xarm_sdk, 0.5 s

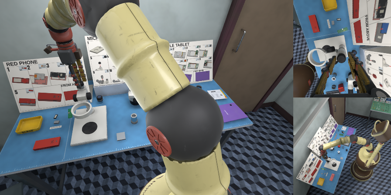R 606 397 244, 0 0 -100, 100 -3 0, 44. Base. Camera -13 137 695, 72 -9 -69, -11 -99 1
arm.set_servo_cartesian([606.1, 397.4, 244.2, -179.9, 0.1, 88.0])
arm.set_gripper_position(285)
base.move(0.0, 0.0, 0.0)

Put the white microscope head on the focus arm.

arm.set_servo_cartesian([607.1, 389.7, 267.3, -179.9, 0.3, 88.0])
arm.set_gripper_position(548)
